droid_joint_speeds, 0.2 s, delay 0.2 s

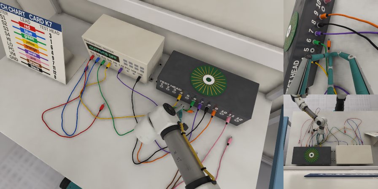R joints 115 55 -116 106 -130 66 85, 703 -320 12, 66 -26 -70, -66 26 -71, 0, tips 0 -6 200, 6 2 200, -5 2 200. Torso joints 256. Base. Camera 386 -288 724, 40 21 -89, 47 -88 0

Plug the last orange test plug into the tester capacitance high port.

[0.01, 0.04, 0.00, 0.10, -0.03, 0.05, 0.05, 0.95, 0.000, 0.000, 0.000, 0.000, 0.000, 0.000, 0.000, 0.000, 0.000, 0.000, 0.000, 0.000, 0.00]
